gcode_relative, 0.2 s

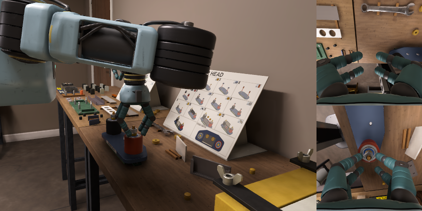R 326 -111 111, 1 0 -100, 98 -18 1, 27, tips 18 -21 131, 19 22 131, -19 21 131, -19 -21 131. L 423 261 206, 0 -1 -100, 2 -100 1, 24, tips 19 20 109, 19 -20 109, -19 -19 109, -19 20 109. Base. Camera 62 -745 334, 46 86 -21, 88 -47 3

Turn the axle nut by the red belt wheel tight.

T1 G91 G1 X7.0 Y1.7 Z0.4 A0.0 B0.1 C23.6 S26.7
T2 G91 G1 X0.0 Y0.0 Z0.0 A0.0 B0.0 C0.0 S23.9
